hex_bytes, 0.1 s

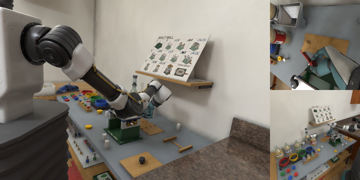R 54 369 1007, -88 45 15, 46 74 48, 15, tips 15 30 124, 25 60 125, 7 60 125, -10 43 56, -22 41 51. Base. Camera 471, 2 22 98, 100 -8 0

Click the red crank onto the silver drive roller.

7207FB7968638D994DFEE800800800800800800800800800800800800800800800800800800
